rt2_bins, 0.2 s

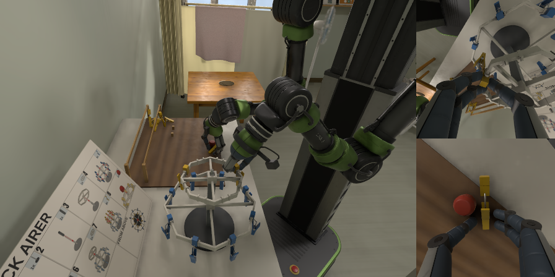R 325 -333 26, -2 1 -100, -12 99 1, 28, tips 0 -23 146, 12 22 147, -12 22 147. L 505 -42 237, -10 -35 -93, 99 2 -12, 2, tips 0 10 145, 12 -13 146, -12 -4 145. Base. Camera 869 262 662, -53 -61 -58, -77 64 3

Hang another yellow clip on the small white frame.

0 128 128 128 128 128 128 218 128 132 128 128 123 128 128 123 128 128 128 128 128 128 128 255 128 129 129 128 126 129 128 127 128 128 128 128
